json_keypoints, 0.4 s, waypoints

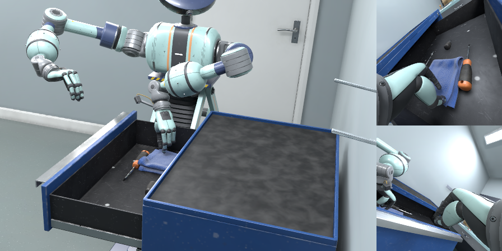R 574 -217 227, 30 64 -71, 31 64 70, 0, tips 15 41 124, 22 51 126, 4 50 125, -12 51 122. L 475 64 40, 1 1 -100, -77 -64 -1, 10, tips 15 -29 124, 15 -65 125, 7 -44 74, -10 -40 66. Camera 1979 574 779, -89 -25 -38, -29 96 6
{"right": {"points": [537.5, -293.1, 312.0, 570.9, -223.1, 219.8, 577.0, -210.4, 233.9], "thumb": [14.9, 41.3, 124.3], "index": [21.5, 51.3, 125.7], "middle": [4.4, 49.6, 125.1], "ring": [-12.3, 50.9, 121.9]}, "left": {"points": [473.7, 63.6, 160.2, 463.4, 54.9, 40.1, 486.5, 74.0, 40.5], "thumb": [15.1, -29.2, 124.3], "index": [15.4, -64.6, 125.2], "middle": [6.6, -43.9, 74.3], "ring": [-10.3, -40.5, 66.0]}}

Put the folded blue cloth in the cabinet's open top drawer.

{"right": {"thumb": [15.0, 45.1, 123.1], "index": [20.3, 48.2, 123.9], "middle": [4.5, 49.6, 124.5], "ring": [-12.3, 51.7, 121.9]}, "left": {"points": [472.1, 63.0, 148.6, 460.5, 54.2, 28.5, 484.2, 73.7, 28.7], "thumb": [15.7, -29.0, 124.3], "index": [15.3, -65.2, 125.2], "ring": [-10.3, -40.5, 66.1]}}
